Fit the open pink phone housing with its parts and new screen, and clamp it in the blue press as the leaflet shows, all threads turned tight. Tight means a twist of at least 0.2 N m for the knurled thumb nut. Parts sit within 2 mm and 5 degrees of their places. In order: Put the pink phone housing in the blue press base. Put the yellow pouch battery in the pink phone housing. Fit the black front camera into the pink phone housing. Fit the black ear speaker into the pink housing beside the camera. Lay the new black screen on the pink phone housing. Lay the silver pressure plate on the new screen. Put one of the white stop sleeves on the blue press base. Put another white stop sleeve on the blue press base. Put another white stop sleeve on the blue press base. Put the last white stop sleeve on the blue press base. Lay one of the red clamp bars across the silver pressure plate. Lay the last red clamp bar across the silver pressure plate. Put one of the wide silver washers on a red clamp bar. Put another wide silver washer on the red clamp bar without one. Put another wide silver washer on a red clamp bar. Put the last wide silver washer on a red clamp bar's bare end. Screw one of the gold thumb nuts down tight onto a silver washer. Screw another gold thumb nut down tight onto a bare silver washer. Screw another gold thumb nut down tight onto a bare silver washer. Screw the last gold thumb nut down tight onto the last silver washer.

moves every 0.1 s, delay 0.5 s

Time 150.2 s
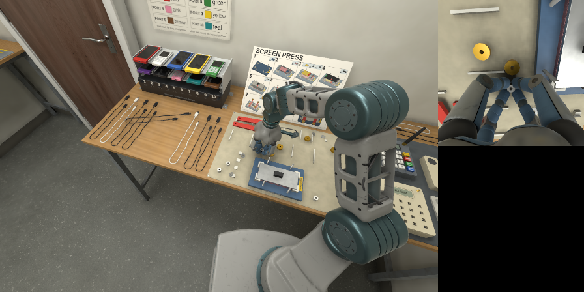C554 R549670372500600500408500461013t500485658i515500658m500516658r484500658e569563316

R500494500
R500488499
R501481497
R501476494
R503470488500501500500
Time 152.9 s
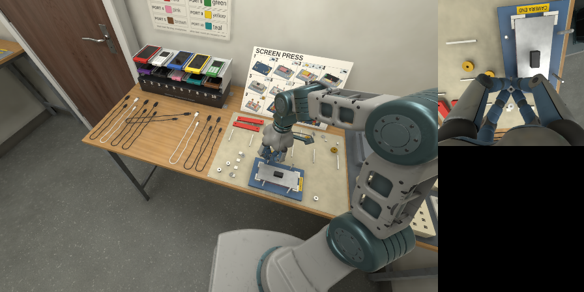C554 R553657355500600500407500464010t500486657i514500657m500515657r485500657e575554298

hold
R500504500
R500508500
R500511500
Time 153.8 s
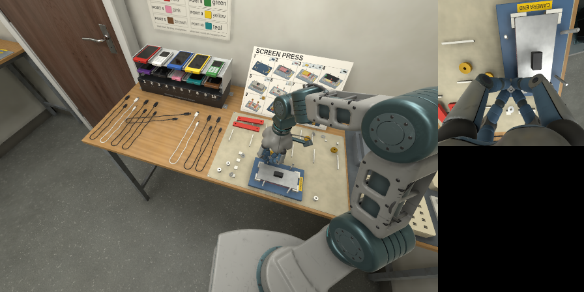C554 R553660355500600499407500464010t500486657i514500657m500515657r485500657e574555299

hold
Rt500505497i491500495m500491495r509500495
Rt500502499i497500498m500497498r503500498
Rt500499500i501500500m500501500r499500500
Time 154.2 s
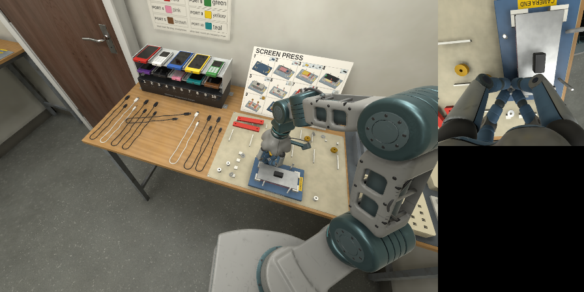C554 R553664355500600500407500464010t500486657i514500657m500515657r485500657e574555300

Rt500497500i503500500m500503500r497500500
Rt500495500i505500500m500505500r495500500
Ri504500500m500504500r496500500
Rr498500500
Rm500501500r499500500
R500499500t500499500i501500500
R500493500
R500487500
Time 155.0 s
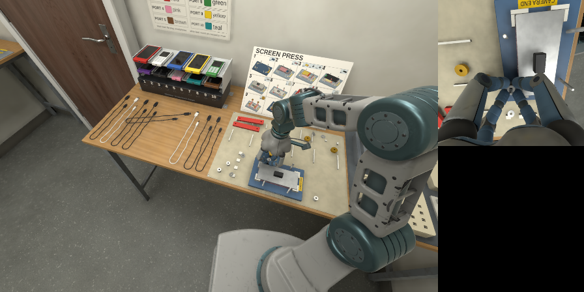C554 R553664355500600500407500464017t500483657i517500657m500518657r482500657e574555301

R500490500
R500496500
hold
hold
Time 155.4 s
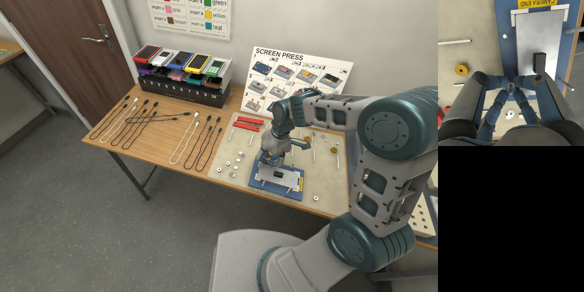C554 R553663355500600500407500464022t500480657i520500658m500520657r480500657e574555300

R497493500t500495500i505500500m500505500r495500500
R492487500
R480483500
R467483500
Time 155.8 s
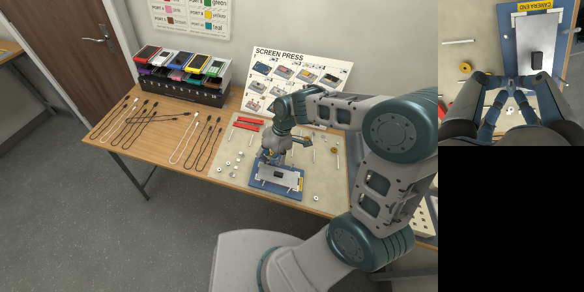C554 R553660355500600500407500464022t500479657i520500658m500520657r480500657e574554299

R452488500499500500500
R444495500
R442503500e473509518
R444510500
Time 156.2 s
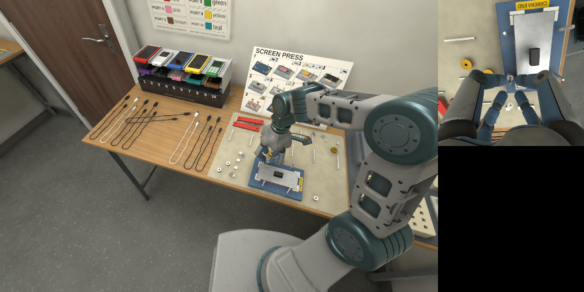C554 R551657355500600500407500464030t500475657i524500658m500524657r476500657e574554298

R455517499
R466521500
R481520500
R492516500
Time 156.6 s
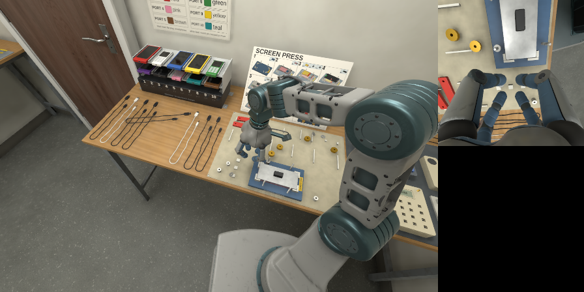C554 R531652355500600500407500464032t500475657i525500658m500525657r475500657e567554301

R497510500
hold
hold
R501499500
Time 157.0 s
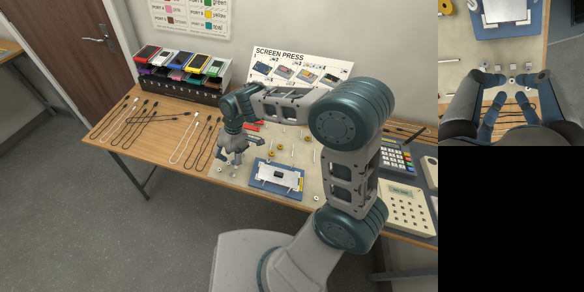C554 R513659355501600499407500464032t500475657i525500658m500525657r475500657e556558308

hold
Rt500501499i497500499m500498499r502500499
Rt500504498i493500497m500493497r507500497
Rt500501500i498500500m500498500r501500500
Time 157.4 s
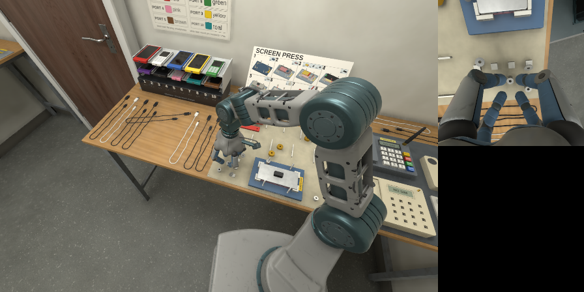C554 R512663355500600500407500464032t500475657i525500658m500525657r475500657e553559310

Rt500502499i495500498m500495498r504500498
Rt500504498i493500497m500493497r507500497
Rt500506498i490500496m500491496r509500496
Ri493500497
hold
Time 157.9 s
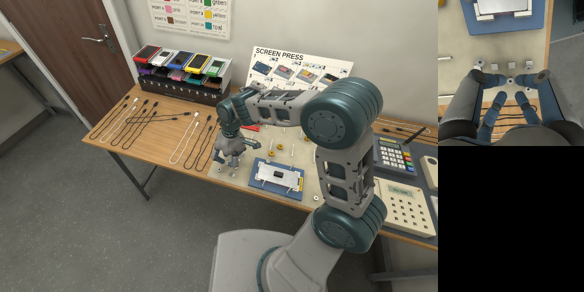C554 R512663355500600500407500464029t500476656i523500657m500523657r477500656e553559310

Rt500494503i507500504m500507504r492500504
Rt500497501i503500502m500503502r496500502
Rt500496502i506500504m500507504r493500504
Rt500502500i499500500m500499500r501500500
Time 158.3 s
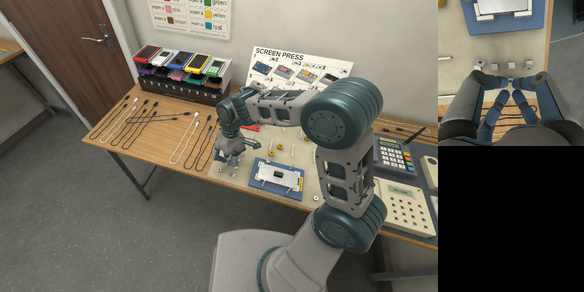C554 R512663355500600500407500464015t500481654i514500653m500515653r485500653e553559310

R500503500t500505498i494500497m500494497r506500497
R501509500t500507497i491500495m500491496r509500496
R502513500t500498501i506500502m500505502r496500502
R502513501t500496503i509500504m500508504r493500504
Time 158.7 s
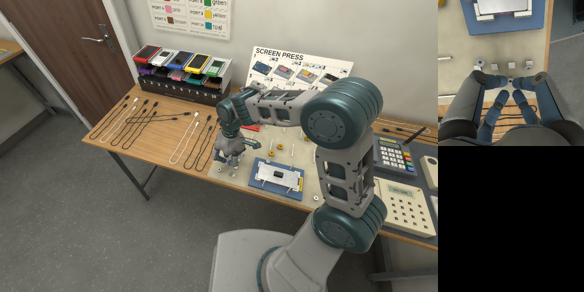C554 R512663355500600500407500464020t500479656i517500655m500518655r482500655e553559310

R501512501
R500509500
R500506500
hold
R500501500
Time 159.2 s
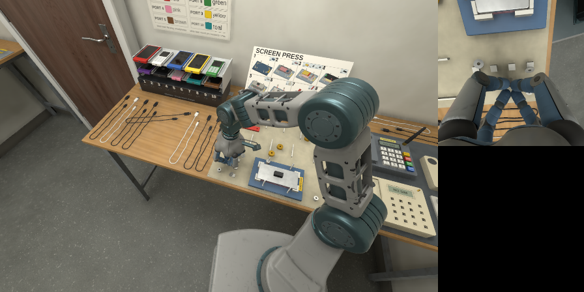C554 R512666355500600500407500464012t500483655i513500653m500513654r486500653e553560311

hold
Rt500505500i495500500m500495500r504500500
hold
Rt500505500i495500500m500495500r504500500
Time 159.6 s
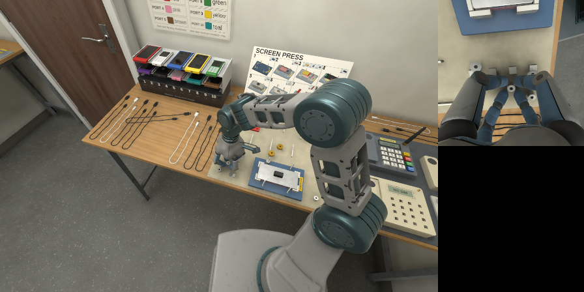C554 R512670355500600500407500464024t500479658i521500657m500521657r479500657e551562312

Rt500505500i495500500m500495500r504500500
Rt500505500i495500500m500495500r504500500
Rt500500499i495500500m500499500r505500500
Rt500503498i496500498m500495497r504500498
Rt500506496i492500495m500490494r508500495
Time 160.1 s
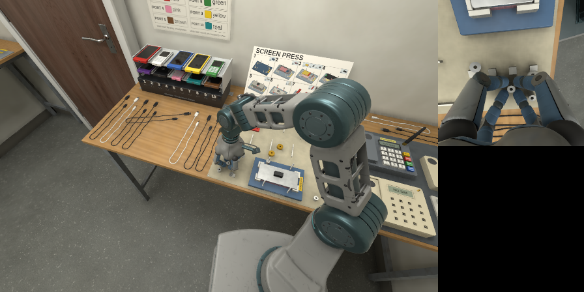C554 R512670355500600500407500464017t500482658i518500657m500518657r481500657e551562312

Rt500509496i488500493m500487493r512500493
Ri488500493
Ri489500494r511500494
hold
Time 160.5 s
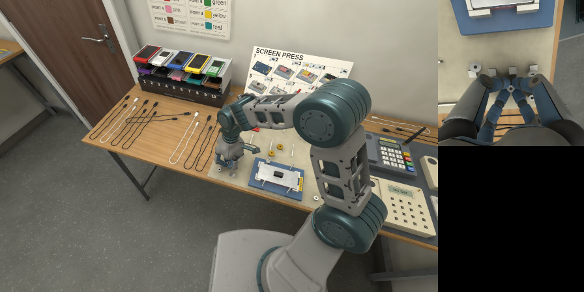C554 R512670355500600500407500464013t500485658i515500658m500516659r484500658e551562312

hold
R500494499
R501488499
R503481497
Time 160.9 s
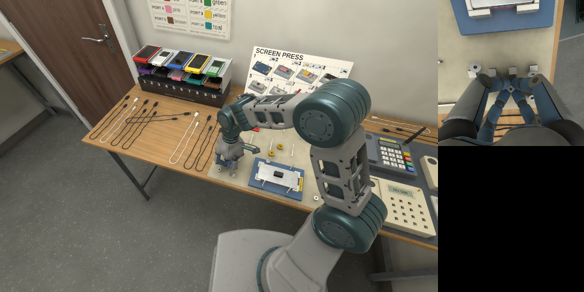C554 R512670355500600500407500464010t500486657i514500657m500515657r485500657e551562312

R506476496
R513473491
R519472485
R527473479
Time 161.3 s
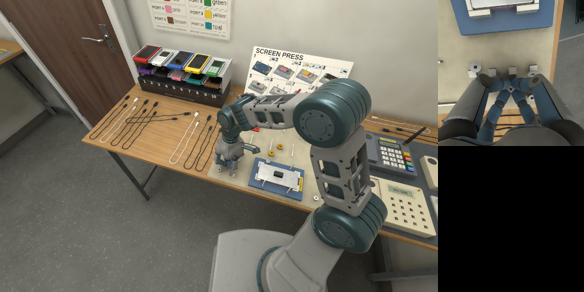C554 R512669355500600500407500464010t500486657i514500657m500515657r485500657e552561312

R535476473
R542483468
R545490466
R541499469
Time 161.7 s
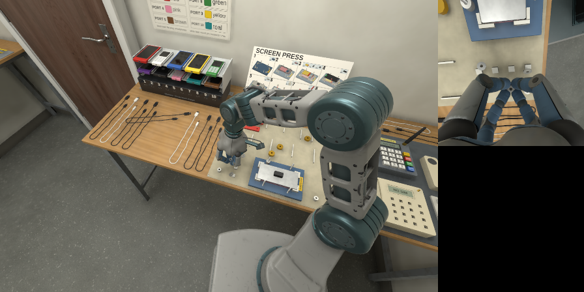C554 R515660353500600500407500464010t500486657i514500657m500515657r485500657e557557307

R534505474
R523510482
R513511489
R506508495
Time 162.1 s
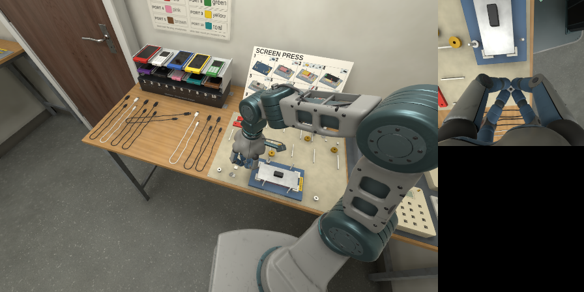C554 R529650342500600500407500464010t500486657i514500657m500515657r485500657e570551293

hold
hold
hold
hold
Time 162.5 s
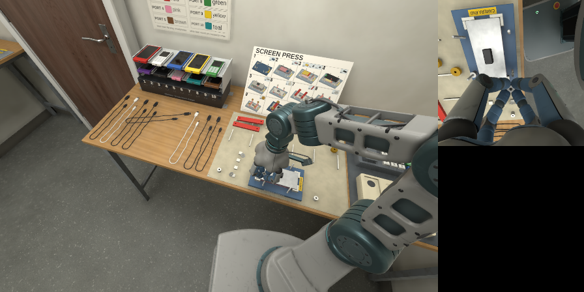C554 R543652331500600500407500464010t500486657i514500657m500515657r485500657e579550281

hold
R499503500
R499505500
R499506499
R499506499
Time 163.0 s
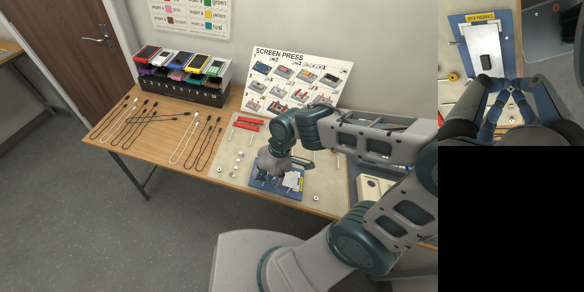C554 R545654330500600500407500464010t500486657i514500657m500515657r485500657e580550280

R500505500
R500504500
R500504500
R500504500
hold
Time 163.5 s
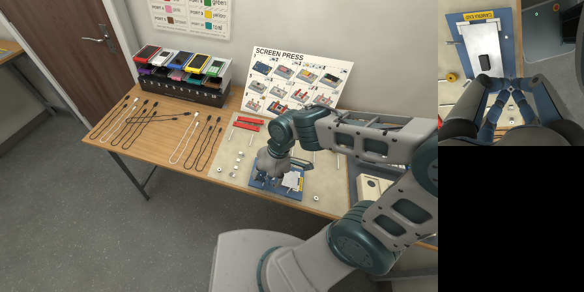C554 R544655330500600500407500464010t500486657i514500657m500515657r485500657e579550281

hold
hold
R500504500
R500509500
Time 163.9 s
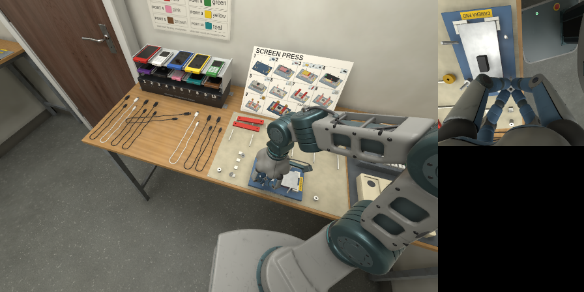C554 R544657330500600500407500464010t500486657i514500657m500515657r485500657e578550282

R500511500
R500510500
R500509500
R500507500
hold
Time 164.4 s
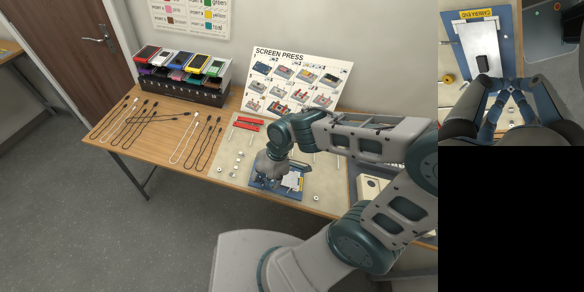C554 R544658330500600500407500464010t500486657i514500657m500515657r485500657e578550283

hold
hold
Rt500504498i494500497m500494497r505500497
Rt500499500i501500500m500500501r501500500
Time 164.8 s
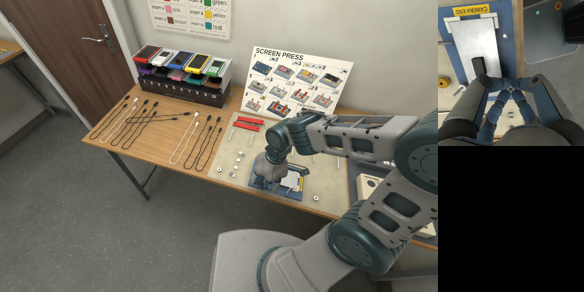C554 R544663330500600500407500464010t500486657i514500657m500515657r485500657e576550285

Rt500498500i502500500m500502500r498500500
Rt500496500i504500500m500504500r496500500
Rt500496500m500504499r496500500
Ri503500500r497500500
Rt500498500i503500500r499500500
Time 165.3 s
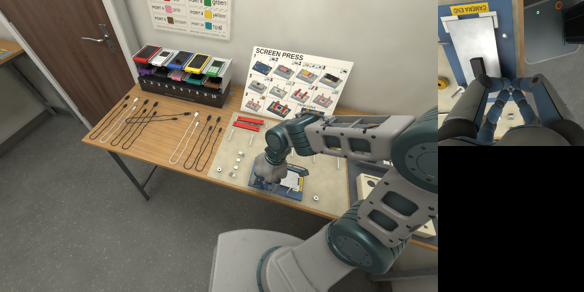C554 R544664330500600500407500464011t500486657i514500657m500515657r485500657e576551286

hold
R500496500
R500489500
R500488500r499500500
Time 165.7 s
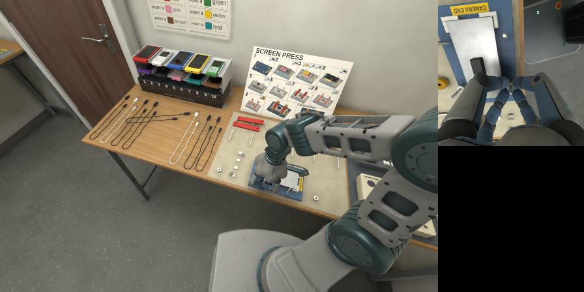C554 R544664330500600500407500464018t500482657i518500657m500518657r481500657e576551286

R500493500
hold
hold
hold
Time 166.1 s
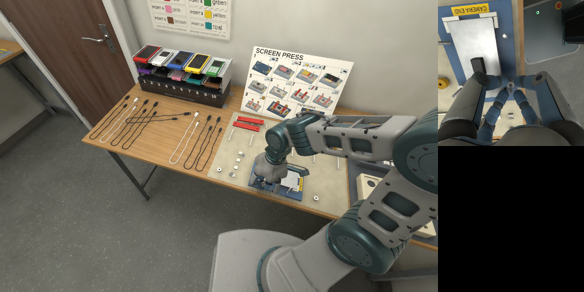C554 R544662330500600500407500464022t500480657i520500657m500520657r480500657e576551285

R504493499t500495500i505500500m500505500r495500500
R511485497
R525482493
R540484490t500498500
R553489487
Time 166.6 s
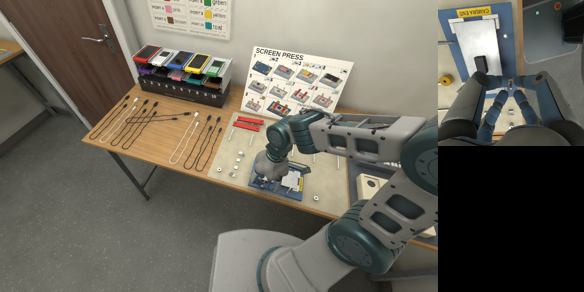C554 R544660330500600500407500464022t500480657i520500657m500520657r479500657e577550284

R561495484
R563503483
R561509484
R552516486
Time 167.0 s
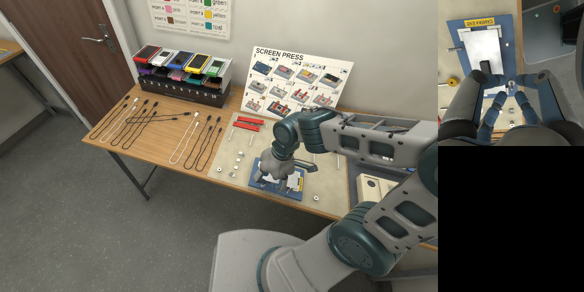C554 R549655328500600500407500464030t500475657i525500657m500524657r475500657e581549278

R540520489
R524521494
R512518498e504503508
R504511499
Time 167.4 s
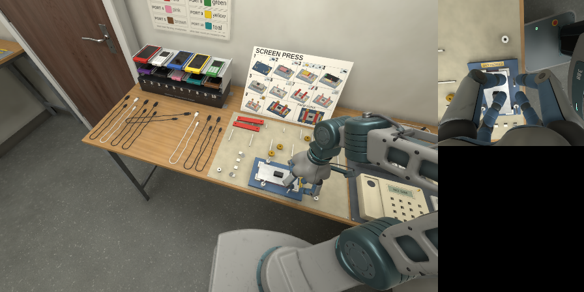C554 R573653322499600500407499464032t500474657i525500657m500525657r474500657e588549263

hold
hold
hold
hold
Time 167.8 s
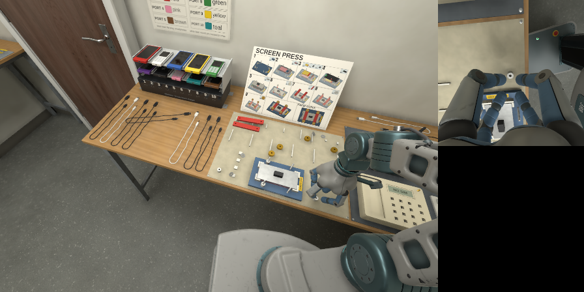C554 R590660318499600500407499464032t500474657i525500657m500525657r474500657e588549262

R500506500
R500511500501499500500
R500514499
R500513499
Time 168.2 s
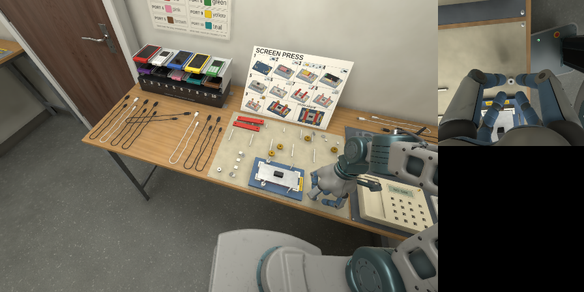C554 R591663317500600500407500464032t500474657i525500657m500525657r474500657e589550263

R500511500
R500508501
hold
hold
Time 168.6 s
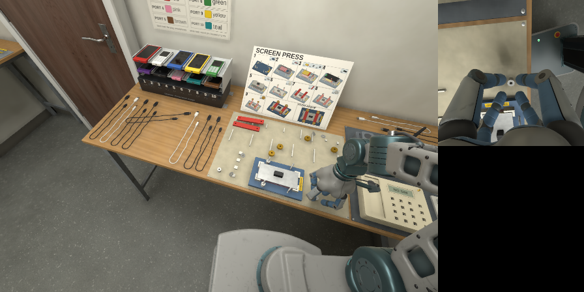C554 R591665317500600500407500463032t500474657i525500657m500525657r474500657e589550265

hold
Rt500505500i495500500m500496500r504500500
hold
Rt500505500i495500500m500496500r504500500
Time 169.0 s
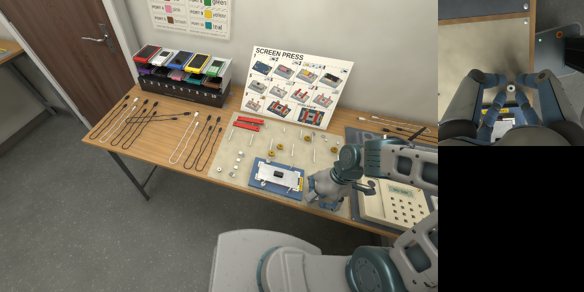C554 R591670317500600500407500463032t500474657i525500657m500525657r474500657e589551269

Rt500505500i495500500m500496500r504500500
Rt500505500i495500500m500496500r504500500
Rt500505500i495500500m500496500r504500500
Rt500505500i495500500m500496500r504500500
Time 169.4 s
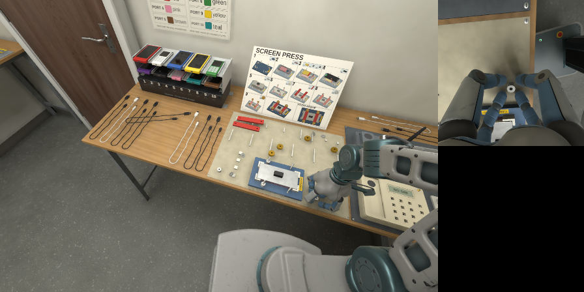C554 R591670317500600501407500463028t500477657i524500657m500523657r476500657e589551269

Rt500505500i495500500m500496500r504500500
Rt500501500i495500500m500500501r504500500
Rt500502499i498500499m500499499r501500499
Rt500504497i494500496m500493496r505500497
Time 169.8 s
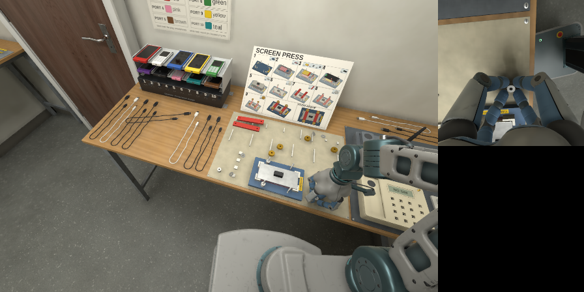C554 R591670317500600501407500463017t500483657i518500658m500519657r481500657e589551269

Rt500508496i490500494m500489494r510500495
Rt500509496i487500493m500487494r512500494
Rt500508496
hold
